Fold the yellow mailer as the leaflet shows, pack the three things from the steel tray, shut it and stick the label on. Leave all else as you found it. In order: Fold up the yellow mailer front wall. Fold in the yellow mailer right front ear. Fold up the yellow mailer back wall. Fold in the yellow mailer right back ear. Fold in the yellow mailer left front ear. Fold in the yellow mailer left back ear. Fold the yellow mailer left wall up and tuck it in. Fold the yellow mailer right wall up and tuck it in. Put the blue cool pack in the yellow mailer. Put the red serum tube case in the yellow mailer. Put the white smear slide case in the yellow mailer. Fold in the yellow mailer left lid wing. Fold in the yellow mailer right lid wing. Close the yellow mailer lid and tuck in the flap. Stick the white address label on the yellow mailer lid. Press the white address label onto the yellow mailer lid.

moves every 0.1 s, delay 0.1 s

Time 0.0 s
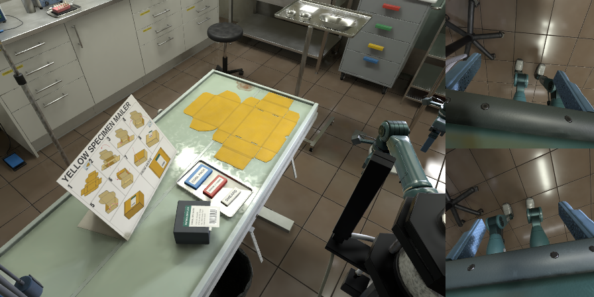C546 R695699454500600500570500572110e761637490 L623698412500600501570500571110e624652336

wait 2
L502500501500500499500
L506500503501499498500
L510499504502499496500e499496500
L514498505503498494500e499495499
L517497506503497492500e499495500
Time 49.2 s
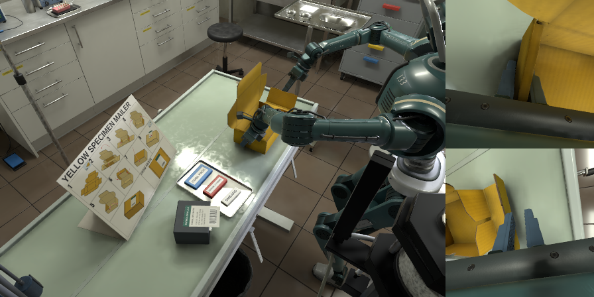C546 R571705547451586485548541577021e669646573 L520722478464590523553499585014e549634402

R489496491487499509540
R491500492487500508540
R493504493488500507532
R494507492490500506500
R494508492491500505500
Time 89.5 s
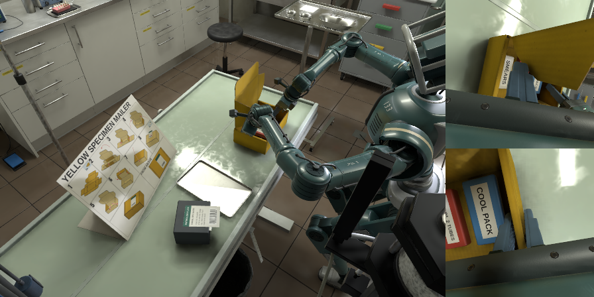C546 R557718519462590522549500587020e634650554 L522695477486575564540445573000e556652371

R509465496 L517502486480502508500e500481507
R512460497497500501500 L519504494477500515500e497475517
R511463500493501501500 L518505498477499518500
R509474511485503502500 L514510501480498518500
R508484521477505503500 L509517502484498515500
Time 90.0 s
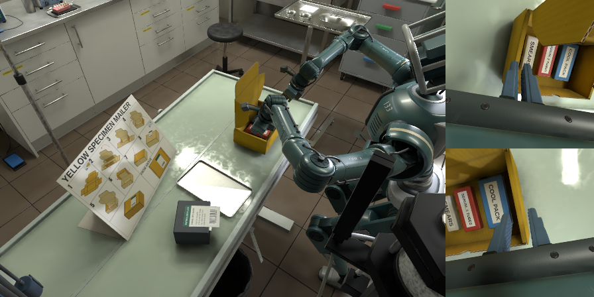C546 R562700518461591515550507586026e643643559 L532697469472590533549484586016e555642378

R507489527472506504500 L501527504490499509500
R505489528470507504474 L494536505
R501490528470507504500 L490538505e494513512
R496492530471506505500 L491533505500500500475e496509510
R487497532472506506500 L495519503e498506506
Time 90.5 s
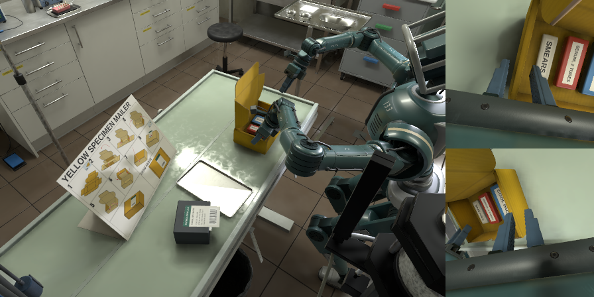C546 R564693533454584471557553563007e662656572 L530714472462590521548500587032e552646388

R475501533473506506500 L499507501
R464505528477505506500
R457509520482504506500
R458509506488502505500
R465508492493501504500
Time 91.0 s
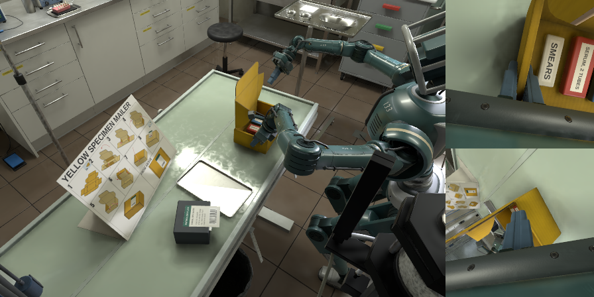C546 R549695547443561445555578530000e655668569 L530717472462590521549500587009e552647388

R472505480
R478503475
R488502482
R496501494
hold
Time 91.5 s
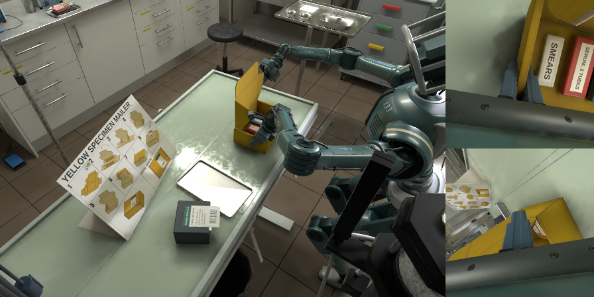C546 R535698539440556442552582525000e643671561 L530717472462590521549500587009e552647388

hold
hold
hold
R512499499502499500500
R523499496504499500500e524495516
R525499490508501501500e528489518
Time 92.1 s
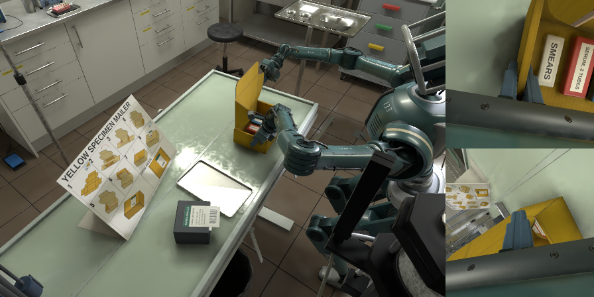C546 R537698539441556443552581526000e645671563 L530717472462590521549500587009e552647388

R521499483512502501500
R515498478515503500500
R508498474518504500500
R501499473519504501500
R494499472520504502500
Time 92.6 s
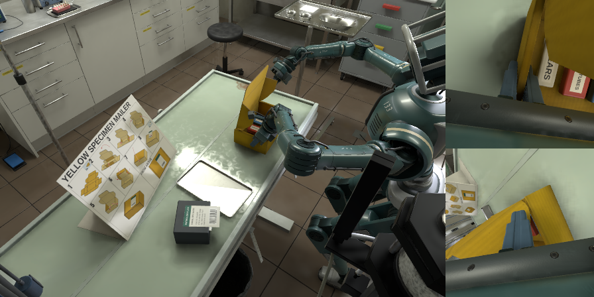C546 R547697530437567461553574543000e655661569 L530717472462590522550500587009e552647387

R487499474522503500500
R482499478523501498500
R477498486521499497500
R474498493518498496500
R476499499511499497500
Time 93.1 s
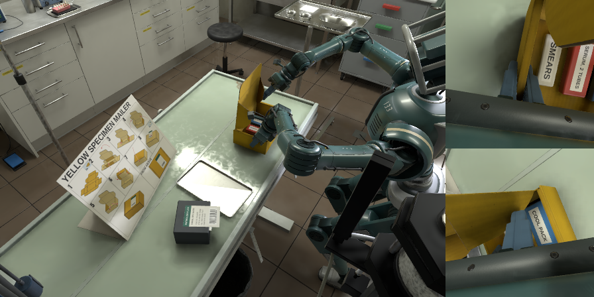C546 R540696519436577494555551566000e641647559 L529717472462590521548500588009e552647388

R481500502504499499500
R490500503
R496500501
hold
hold
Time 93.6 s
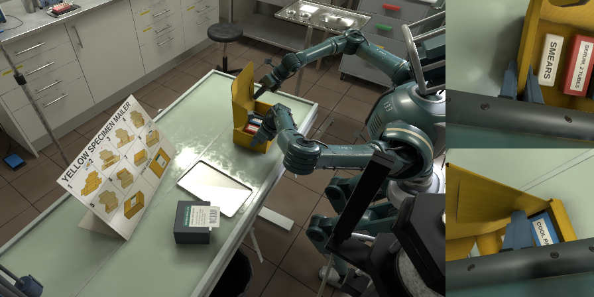C546 R532696520439579501555543572000e634646552 L529717472461590520547500588009e552647388

R513500497495501502500
R527501496489501503500
R532501505482500503500
R531501513477499501500
R531497516481498496500
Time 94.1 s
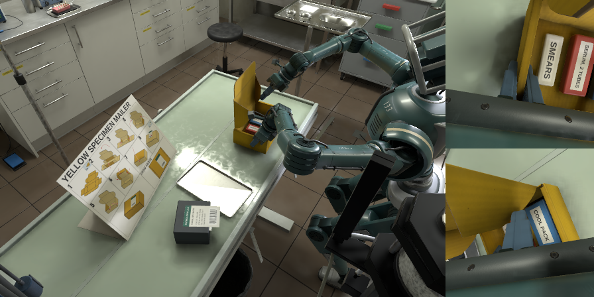C546 R542696520436576489554555563000e644649561 L530717472462590521548500588009e552647388

R532492513488497492540 L500500500500501500517
R527483505493506495540e523487509 L499500501500500500500
R520475499497518499540e517474503 L499497501500499500500
R512470494500526503540e508470497 L504481499
R506469490502528506534 L509465496
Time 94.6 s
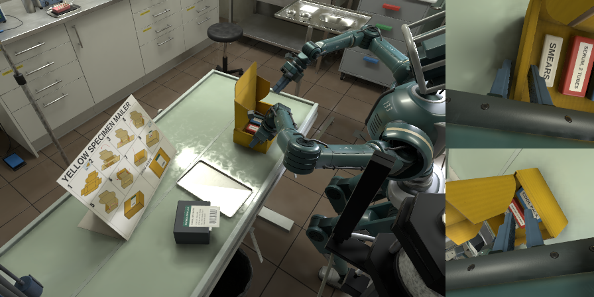C546 R557688524437575482565564541025e659644569 L530716472462590521548500588026e552645388

R496465486501527510500 L510457495
R485463483499526515500 L509459494500500499540
R473461480499523520500 L505472494500500497540
R464459477499519523500 L501487493500500495540
R459458476499516524500 L497497490501501492540
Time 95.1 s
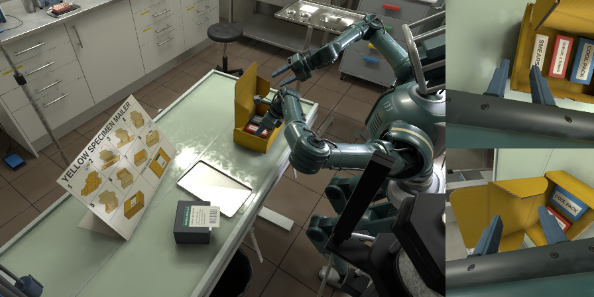C546 R552670517420559514560579513054e650634561 L534697470463591521548499588036e555639383

R458458476499515525500 L497503488501501490540
R459458476500515526500 L497505487501501489540
R461460477500515525500 L497505487501501489540
R463467482500512521500e470497453 L497505486501501489538
R466477490500509516500e480492457 L498505486501501490500
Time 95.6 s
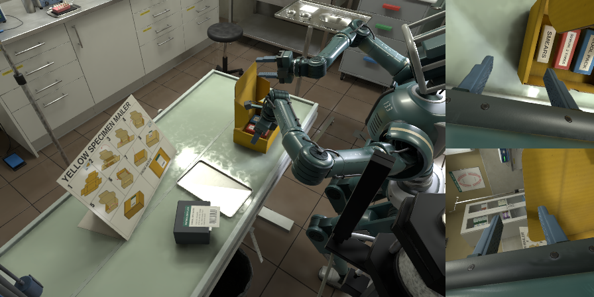C546 R529647503410518540519598499054e628632538 L533698463481595523548489587081e556643376

R470490501500505510500e488492467 L498504488501501490500
R475501509500502504500e493498481 L497504488501501490500
R485504510e497501493 L498507489501501491500
L499510491500501493500
L499517494500500495500
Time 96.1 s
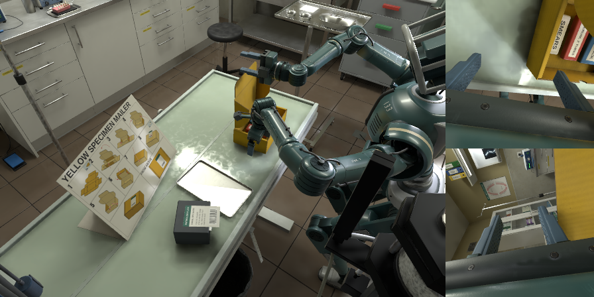C546 R515642503412504548503600498054e621630523 L531700456499597525547478585110e557647371

L499524497e499505500
L500524499
L501519500
L500514499499500500500
hold
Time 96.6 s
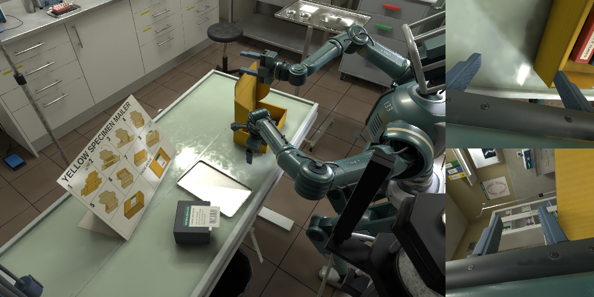C546 R515641503412504548503600498054e622629523 L531709455504596527546474585110e557650370

hold
L500512498
hold
hold
R497501501
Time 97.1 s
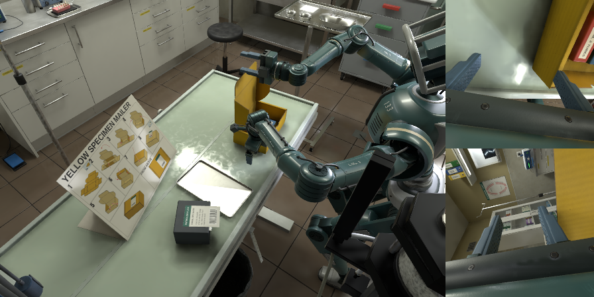C546 R515642503412504548503600498054e622630524 L531709455505595530546471584110e557651370

hold
hold
hold
R495506502
R492510504500499500500
R491512505500498500500
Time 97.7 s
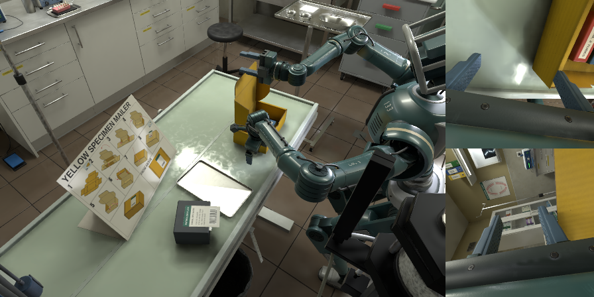C546 R514643503412504547503600498054e621631523 L531709455505595530546471584110e557651370

R493510504
R504507498
R515507492
R519508489
R519509489
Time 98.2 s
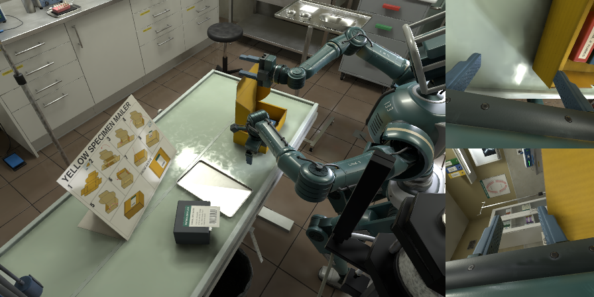C546 R516645503411502546502600499053e621631525 L531709455505595530546471584110e557651370

R519512490e505490501
R519514490e506486497
R519517490e504491498
R519520490
R517526491
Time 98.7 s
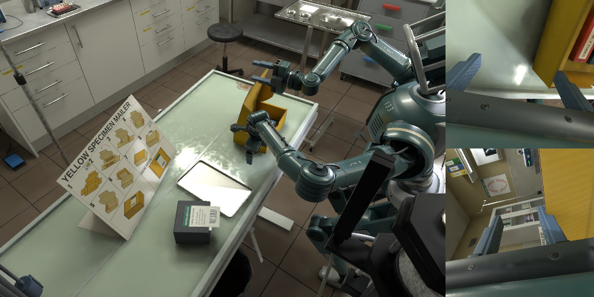C546 R527648496411502546501600499053e624626525 L531709455505595530546471584110e557651370

R514532492498500497500
R508538495495500491500
R503533498492500485500
R499526500488500478500
R496520502485500472500
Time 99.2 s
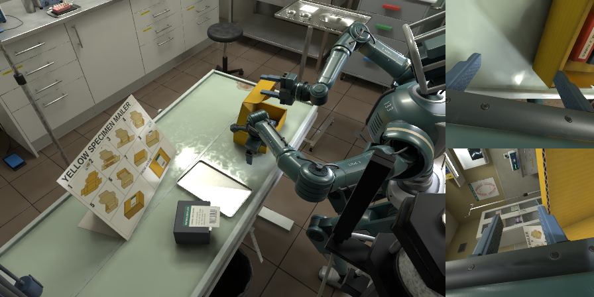C546 R535661493412515546513599493054e623628526 L531709455505595530546471584110e557651370

R494516503484499470500
R494515503484499470500
R496516502484500470500
R497517501484500469500
R499519500484499469500
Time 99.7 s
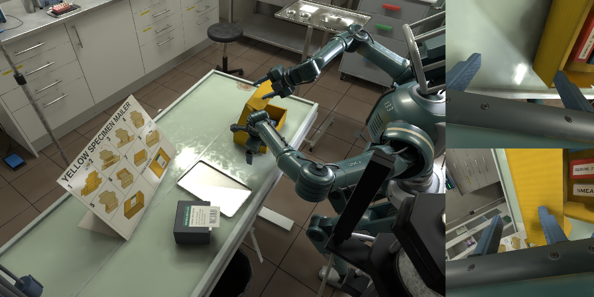C546 R533669493440573532565568466054e621633526 L531709455505595530546471584110e557651370

R503521498485499471500
R510527495488500477500
R514532493492500485500
R513533493
R510531495500500501500
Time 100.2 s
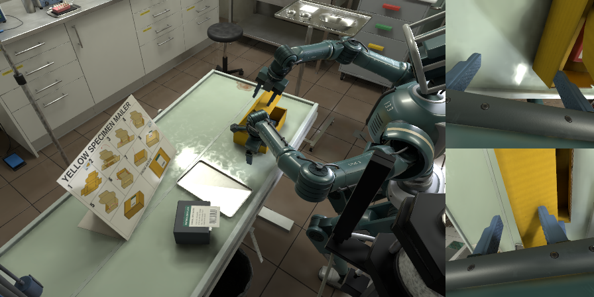C546 R538682491475596513585528456054e616641521 L531709455505595530546471584110e557651370

R507529496503500505500
R505524498504500506500
R502515499502500504500
hold
hold
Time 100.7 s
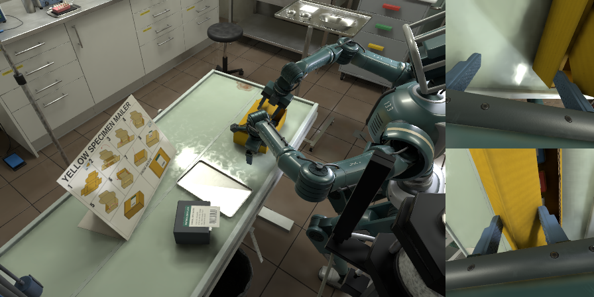C546 R542692489468593516583536457055e618643527 L531709455505595530546471584110e557651370

R498503501500500500500
hold
R499504501
R501510500502500503500
R503516499503500506500
R504519498503500506500
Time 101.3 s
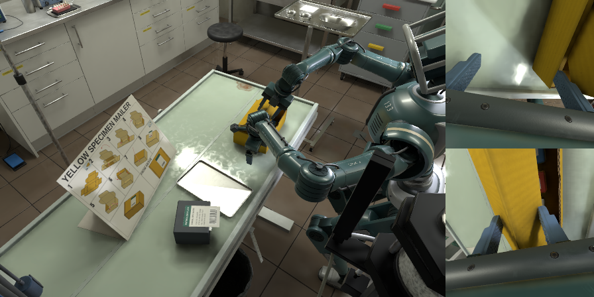C546 R542694488465592518582540458055e619644529 L531709455505595530546471584110e557651370

R505519498503500505511
R509516496501500501500
R514511493498500496500
R518509491496500491500
R518510490494500489500
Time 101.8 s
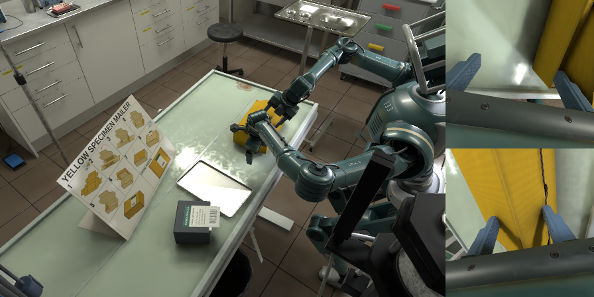C546 R547701486461590520580543459066e619645531 L531709455505595530546471584110e557651370

R515514492494499489500
R510517495495499491500
R505517497497500494500
R501515499
R499510500
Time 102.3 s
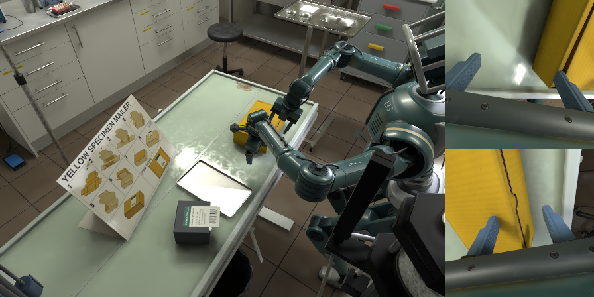C546 R554707482476596512586526456066e618649531 L531709455505595530546471584110e557651370

hold
hold
R499488500 L499496496
R499475500 L498480494
R499468501 L496468493
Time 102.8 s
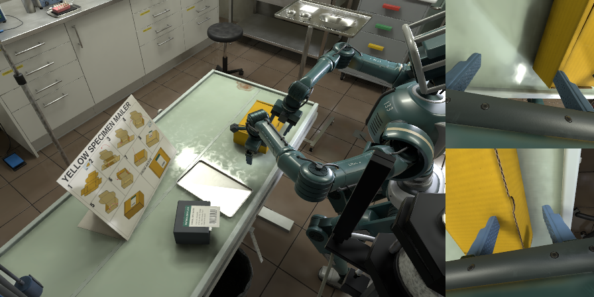C546 R554706482477597511586526456066e619648531 L531708454505596527546473585110e557649370

R500471500 L495469491
R500484500 L496482493
R500495500
hold
L500500500
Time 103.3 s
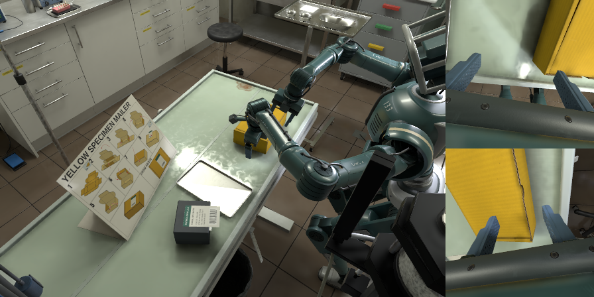C546 R554696482477597511586526456066e619644531 L529697451504597525546476585110e558647368

hold
hold
hold
R501501499
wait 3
B500499501
B499494503
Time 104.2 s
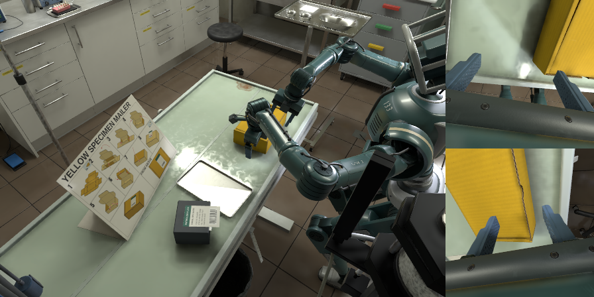C546 R554696482477597511586526456066e619644531 L529697451504597525546476585110e558647369

B499488507
B499482511
B499477515
B499473518
B499470519
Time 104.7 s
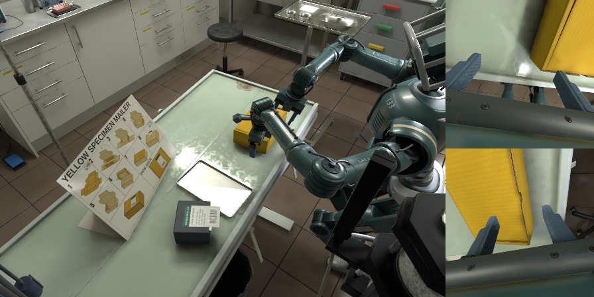C546 R558696484477597511587526459066e621644535 L533697453503597525543476587110e565647371

B499467520
B498466522
B498466522
B499467521
B499468520
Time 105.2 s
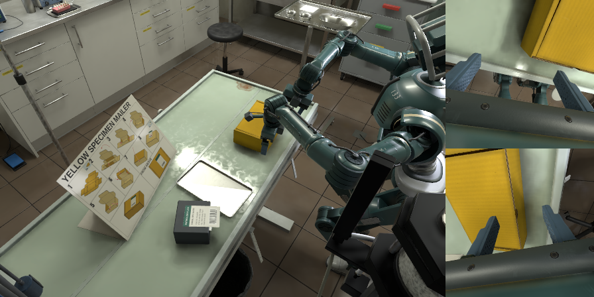C546 R565696491476597509590526466066e624644546 L543697457501597526536476590110e581647378

B499472518
B499476515
B499481512
B499486509
R500500500 B500492505
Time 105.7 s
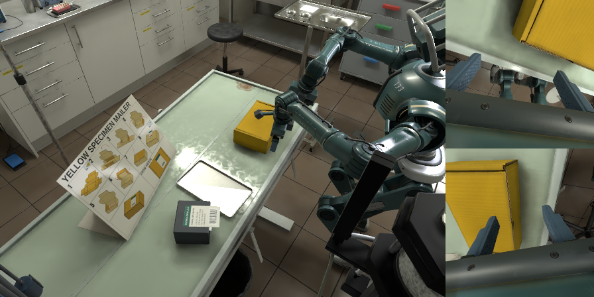C546 R570696497475597507593526472066e625644556 L551697461499597525530476592110e595647385

hold
hold
hold
L500500500
hold
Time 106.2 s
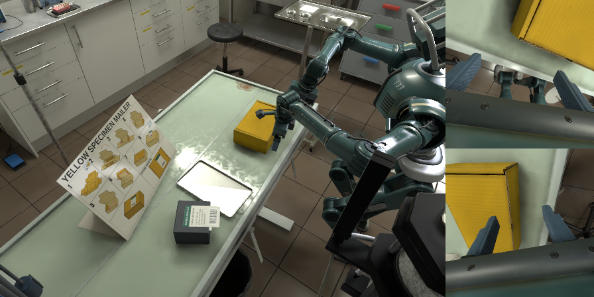C546 R571696497475597507593526473066e625644557 L551697462499597526529476592110e595647386

hold
R485497517494503503460 L486497488498509506460
R470493534488507507460 L471493476495517513460
R462491544484509508460 L464492472494521516460
R460490544484509509500 L463491471494522517460
R461491542485509509460 L462491470494522517460
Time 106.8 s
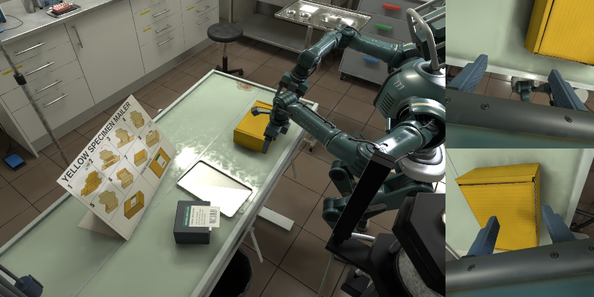C546 R560694509468595495588527461061e628647567 L541695454489597521551487585088e596648385

R467491537487508507460 L462491470493522517460e505499494
R481495522492505504460 L464492468492522517460e506500493
R494499507498502502466 L466492466492521518468e508503490
L468494462491519519500
L469494458489518519500
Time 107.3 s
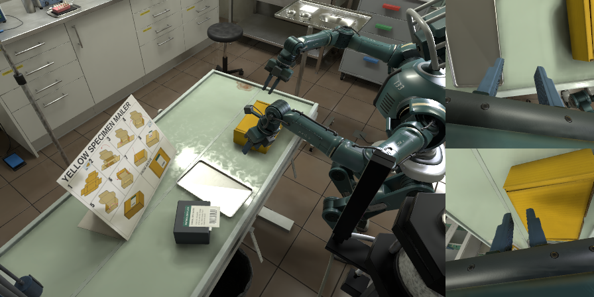C546 R546691524457589482580527446016e632652576 L521690436465592518580519556043e599649380

L473496453488516520500
L477499448487514521500
L482500444486511522500
L487501443486507522500
L490502442486505522500
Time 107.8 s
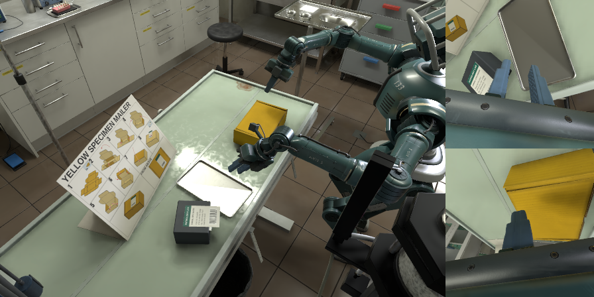C546 R546691524457589482580528446000e632652576 L507688409436576512576560524029e609655370

L492503443486504521500
L494502448487504519500
L495501458490503516500
L497501476494501509500
L499500492498500503500
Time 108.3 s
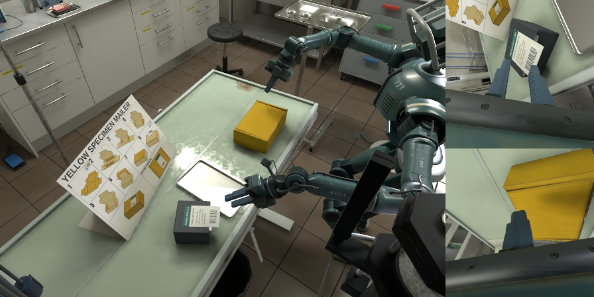C546 R546690524457589482580528446000e632652576 L502689380413549502549587500029e623661361

L500500500
hold
hold
hold
R500499500 L499499500
hold
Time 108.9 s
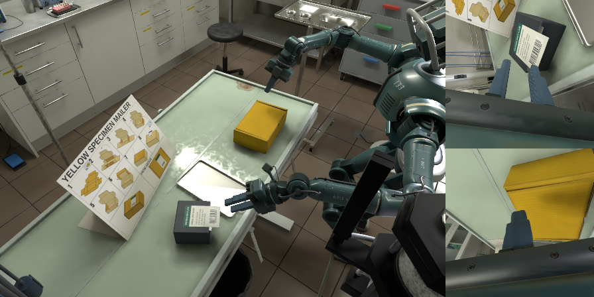C546 R546691524457589482580528446000e632652576 L502689378412547502547588499029e624662361

hold
hold
L499508500500500505500
L499516500500500510500
R499500499 L500519501500500511500
L500516502500500510500
